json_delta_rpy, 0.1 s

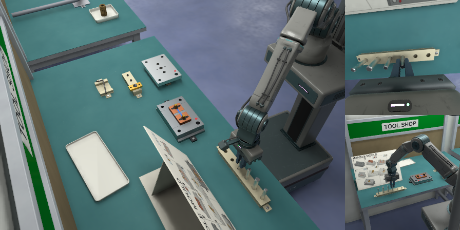R 568 304 61, 0 1 -100, 6 -100 -1, 11. Base. Camera 1004 726 943, -26 -61 -75, -91 41 -1

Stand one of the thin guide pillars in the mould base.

{"arm": {"position": {"x": 1.8, "y": -5.8, "z": 15.3}, "grip": 0.00}}
